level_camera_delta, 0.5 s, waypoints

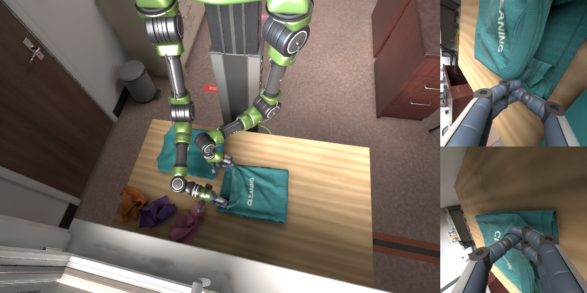R -111 1180 284, 67 71 -21, -67 70 26, 0, tips 0 3 142, 12 2 144, -12 0 144. L -76 1181 480, 69 72 -9, -72 69 -6, 0, tips 0 4 141, 12 4 143, -12 3 144. Base. Camera 2022, -10 89 44, 99 11 0

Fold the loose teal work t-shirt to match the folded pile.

R495490500494500486500t500522485i500482490m500481489 L503490499497503484500t500481488i500516490m500518488 B500500500
